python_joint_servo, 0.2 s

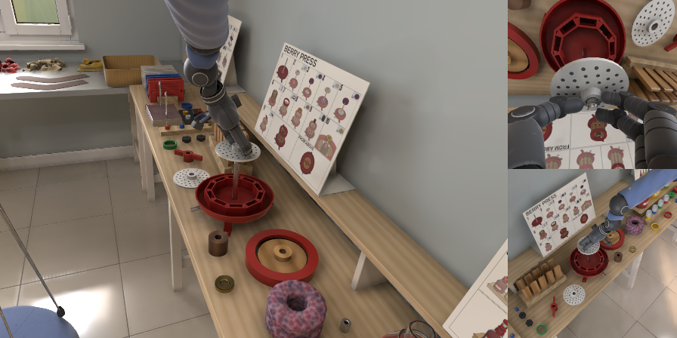R joints 100 51 -120 119 -47 -30 65, 778 -255 1001, 51 9 -86, 7 99 15, 21, tips 0 -25 159, 15 22 161, -15 15 159. Torso joints 835. Base. Camera 306 -1027 1452, 48 72 -50, 85 -52 8
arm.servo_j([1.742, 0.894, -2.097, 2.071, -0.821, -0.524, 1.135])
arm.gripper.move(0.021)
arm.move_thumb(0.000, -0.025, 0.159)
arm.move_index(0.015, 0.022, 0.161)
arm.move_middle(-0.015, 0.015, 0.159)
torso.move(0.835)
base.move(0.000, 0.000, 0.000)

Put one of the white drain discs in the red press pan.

arm.servo_j([1.662, 0.886, -2.110, 2.034, -0.739, -0.571, 1.072])
arm.gripper.move(0.006)
arm.move_thumb(0.000, -0.021, 0.158)
arm.move_index(0.015, 0.014, 0.158)
torso.move(0.838)
